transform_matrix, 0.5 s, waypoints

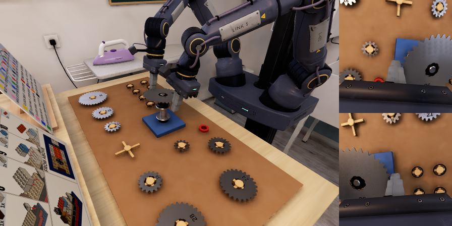R 553 -133 136, 19 10 -98, -5 -99 -11, 0. L 558 31 134, 17 -15 -97, -2 -99 15, 0. Base. Camera 881 473 482, -46 -69 -56, -83 56 0
right matrix: 0.981 -0.051 0.186 0.553 -0.071 -0.993 0.099 -0.133 0.179 -0.110 -0.978 0.136; gripper: 0.000
left matrix: 0.986 -0.017 0.168 0.558 0.008 -0.989 -0.148 0.031 0.169 0.148 -0.974 0.134; gripper: 0.000
base: 0.000 0.000 0.000

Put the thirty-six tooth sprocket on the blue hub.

right matrix: 0.982 -0.051 0.184 0.553 -0.071 -0.992 0.102 -0.131 0.177 -0.113 -0.978 0.122
left matrix: 0.986 -0.017 0.166 0.558 0.008 -0.989 -0.146 0.032 0.167 0.145 -0.975 0.118
